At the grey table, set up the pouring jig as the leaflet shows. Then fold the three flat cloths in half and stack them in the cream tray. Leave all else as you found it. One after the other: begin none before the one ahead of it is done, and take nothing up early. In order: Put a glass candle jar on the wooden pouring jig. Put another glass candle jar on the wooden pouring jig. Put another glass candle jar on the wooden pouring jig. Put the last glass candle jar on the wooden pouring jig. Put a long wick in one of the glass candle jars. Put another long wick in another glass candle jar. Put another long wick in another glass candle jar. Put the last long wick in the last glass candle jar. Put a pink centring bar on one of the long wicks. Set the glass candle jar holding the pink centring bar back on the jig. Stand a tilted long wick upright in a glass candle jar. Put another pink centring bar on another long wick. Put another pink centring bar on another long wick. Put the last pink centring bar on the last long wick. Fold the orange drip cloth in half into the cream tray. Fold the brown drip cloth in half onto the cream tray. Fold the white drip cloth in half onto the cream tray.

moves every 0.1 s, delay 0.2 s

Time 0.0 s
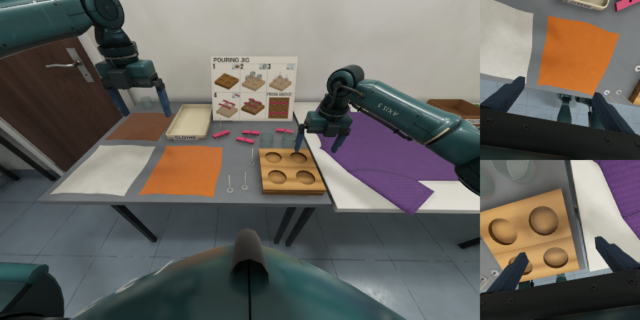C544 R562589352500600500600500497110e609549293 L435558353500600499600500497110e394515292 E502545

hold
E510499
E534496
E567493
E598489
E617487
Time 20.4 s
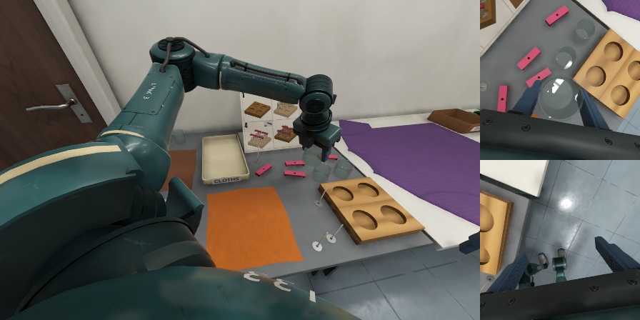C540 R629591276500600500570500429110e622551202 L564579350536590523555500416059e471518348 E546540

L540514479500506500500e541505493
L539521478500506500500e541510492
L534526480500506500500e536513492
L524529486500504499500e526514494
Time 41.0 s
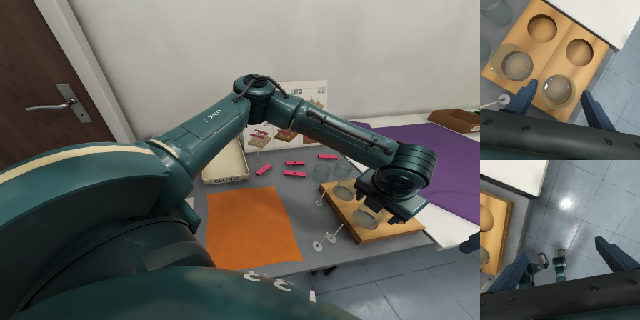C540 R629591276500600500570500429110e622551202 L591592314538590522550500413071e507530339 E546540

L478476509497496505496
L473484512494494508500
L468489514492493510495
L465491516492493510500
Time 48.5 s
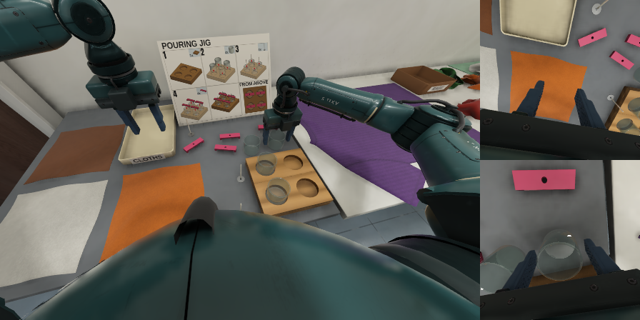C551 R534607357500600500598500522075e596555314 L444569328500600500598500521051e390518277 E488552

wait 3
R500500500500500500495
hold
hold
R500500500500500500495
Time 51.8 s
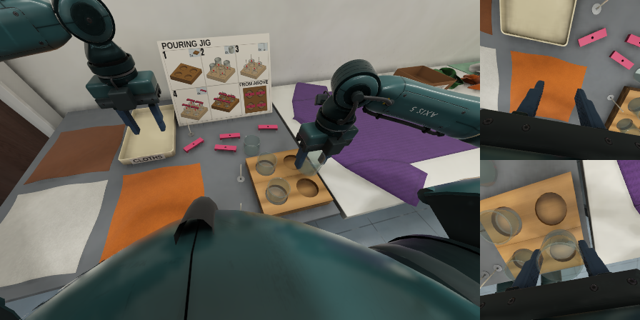C551 R549589314500600500598500521059e621546292 L444569328500600500598500521051e390518277 E488552

R501519493
R500514498
R500507500
hold
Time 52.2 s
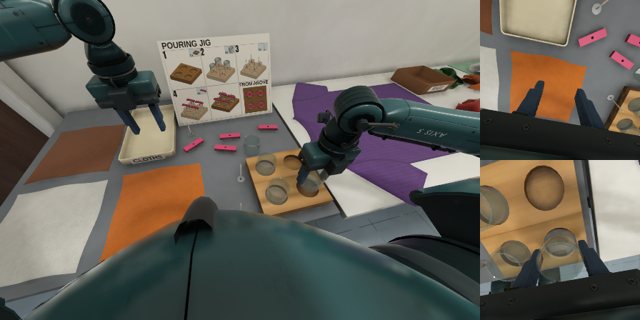C551 R550597309500600499598500521059e623547289 L444569328500600500598500521051e390518277 E488552

R500500500
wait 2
R500501499
R500502497
R500502497
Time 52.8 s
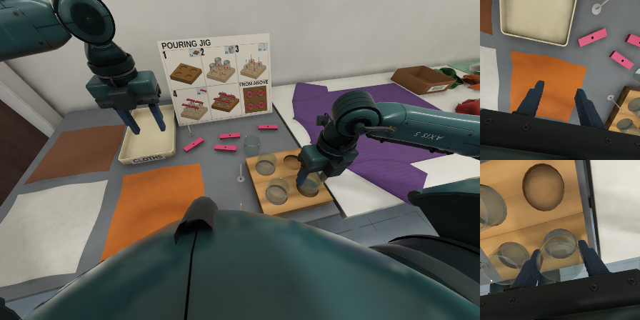C551 R550598309500600500598500521059e623547289 L444569328500600500598500521051e390518277 E488552

R501502498
R501503499
R500503499
R500503500
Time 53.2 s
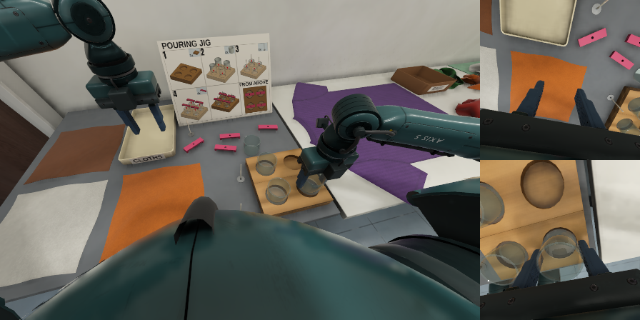C551 R550599308500600500598500521059e623548289 L444569328500600500598500521051e390518277 E488552

R500503500
R500503500
R500503500
R500503500
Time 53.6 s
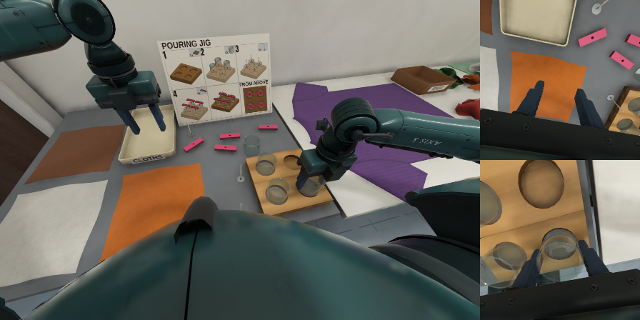C551 R550600308500600499598500521059e623548289 L444569328500600500598500521051e390518277 E488552

R500503500
R500503500
R500503500
R500503500
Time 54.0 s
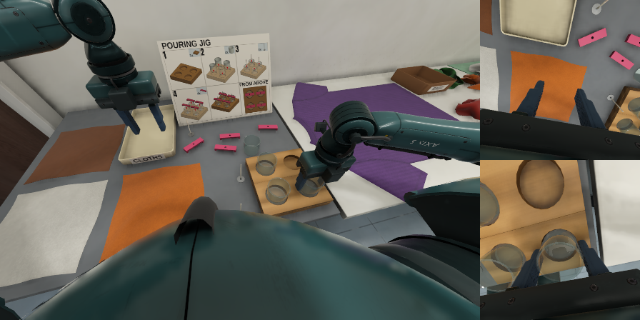C551 R550602308500600499598500521059e623548288 L444569328500600500598500521051e390518277 E488552

R500502500
R500500500
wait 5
R500500500500500500513
hold
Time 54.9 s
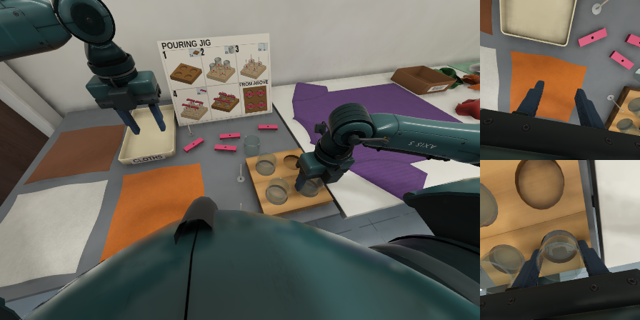C551 R550603308500600500598500521059e623549288 L444569328500600500598500521051e390518277 E488552

hold
hold
hold
hold
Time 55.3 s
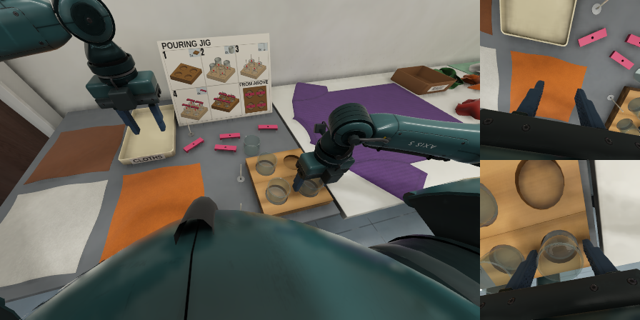C551 R550603308500600500598500521072e623549288 L444569328500600500598500521051e390518277 E488552

R500493500
R499484500
R499475500
R498471502500499500500
R491473510
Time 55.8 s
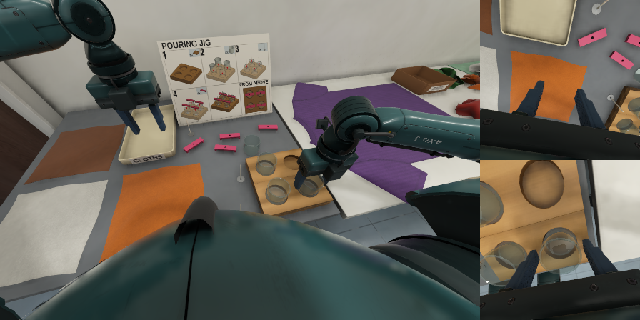C551 R550596308500600500598500521072e623547289 L444569328500600500598500521051e390518277 E488552

R482479520500500500503
R476488526
R473496530
R471499532
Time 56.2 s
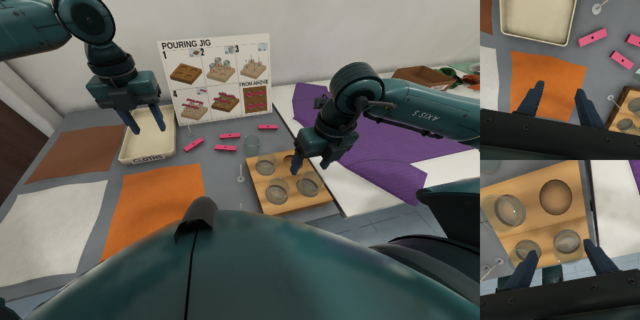C551 R543587315500600500598500521075e615548299 L444569328500600500598500521051e390518277 E488552

R471500531e470502527
R472500531e472493524
R472500532501500500503e472491522
R472500532
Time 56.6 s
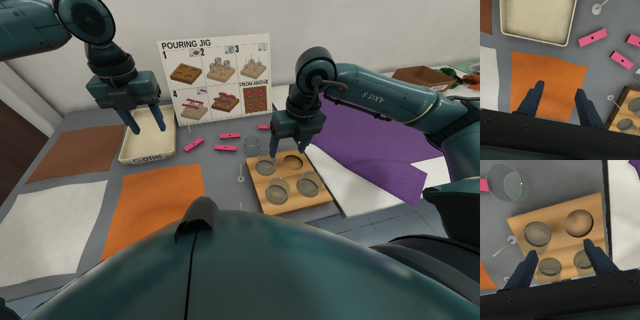C551 R531587329500600499598500521075e602548311 L444569328500600500598500521051e390518277 E488552

R472502531
R472507530
R474512528
R479516523
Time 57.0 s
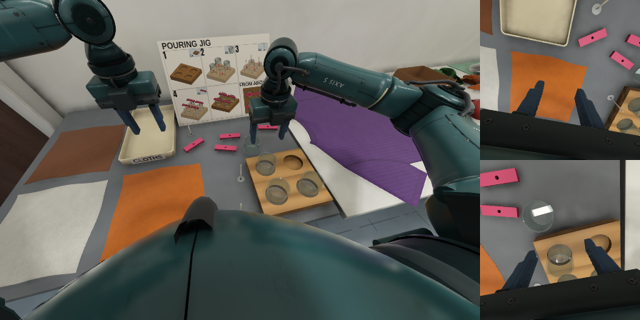C551 R518588342500600499598500521078e588548320 L444569328500600500598500521051e390518277 E488552

R485519517
R493518509
R498514503
R500508500
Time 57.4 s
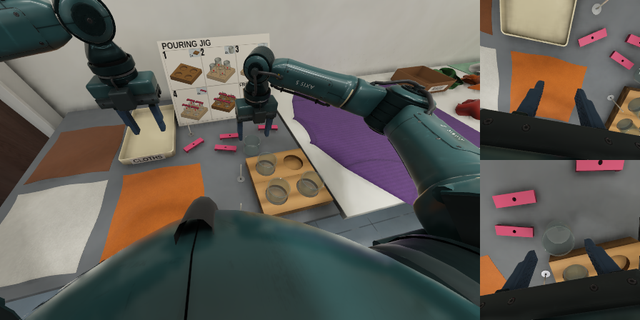C551 R511595350500600500598500521078e580550322 L444569328500600500598500521051e390518277 E488552

hold
hold
hold
R500504500
R500508500500500500497
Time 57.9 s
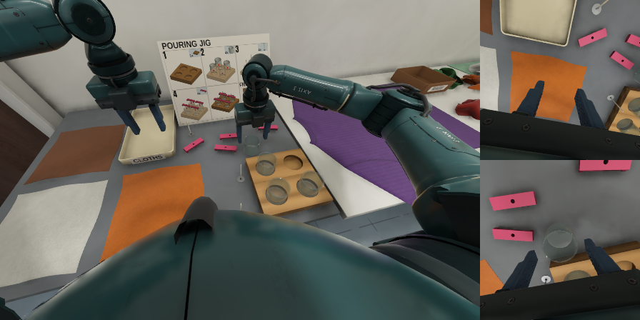C551 R511597350500600500598500521078e581551322 L444569328500600500598500521051e390519277 E488552

R500513501
R500516501
R500516501
R500515501
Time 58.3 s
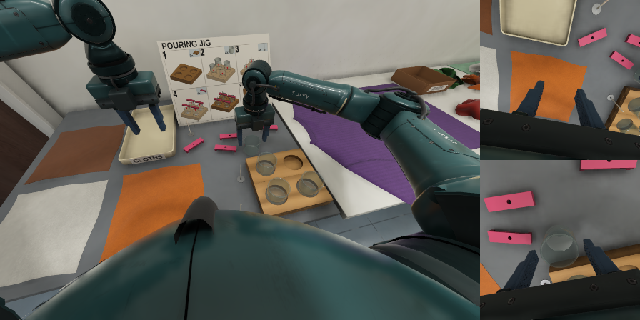C551 R511602350500600500598500521075e581554321 L444569328500600500598500521051e390519277 E488552

R499512500
R499508500
R500504500
hold
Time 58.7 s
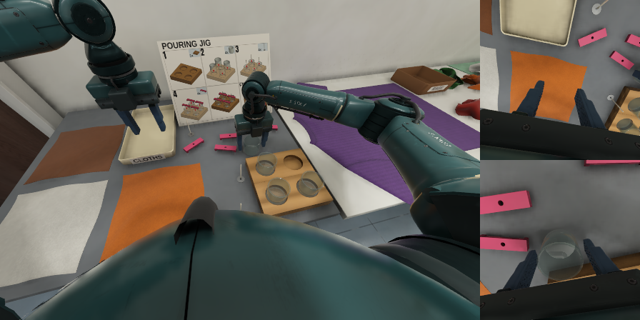C551 R511608350500600500598500521075e580556321 L444569328500600500598500521051e390519277 E488552

hold
hold
R500499501500500500495
hold
R500500500
